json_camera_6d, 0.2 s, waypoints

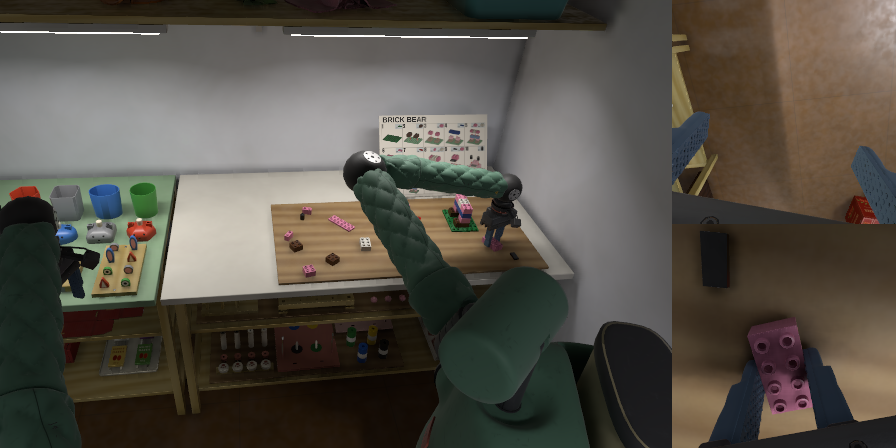R 517 57 1770, -6 81 58, -87 25 -43, 31. L -516 167 998, -5 81 58, -18 56 -81, 110. Base. Camera 1071, 6 -81 -58
{"right": {"position": [0.517, 0.057, 1.770], "rotation": [0.498, 0.527, -0.689, -0.866, 0.250, -0.434], "gripper": 0.031}, "left": {"position": [-0.516, 0.167, 0.998], "rotation": [0.982, 0.149, -0.117, -0.181, 0.562, -0.807], "gripper": 0.110}, "base": [0.000, 0.000, 0.000]}

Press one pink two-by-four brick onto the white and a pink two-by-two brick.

{"right": {"position": [0.517, 0.057, 1.769], "rotation": [0.497, 0.528, -0.688, -0.866, 0.250, -0.434], "gripper": 0.000}, "left": {"position": [-0.516, 0.168, 0.998], "rotation": [0.982, 0.149, -0.117, -0.181, 0.563, -0.806], "gripper": 0.110}, "base": [0.000, 0.000, 0.000]}
